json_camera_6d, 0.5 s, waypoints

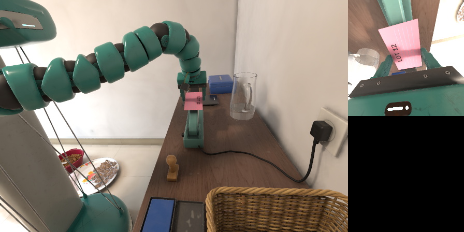R 85 -80 709, 16 63 76, -98 2 18, 76. Camera 402, -10 -89 -44
{"arm": {"position": [0.085, -0.080, 0.709], "rotation": [-0.099, 0.774, -0.625, -0.983, 0.023, 0.183], "gripper": 0.076}}

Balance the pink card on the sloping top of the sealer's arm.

{"arm": {"position": [0.088, -0.071, 0.718], "rotation": [-0.096, 0.782, -0.616, -0.982, 0.026, 0.186], "gripper": 0.075}}
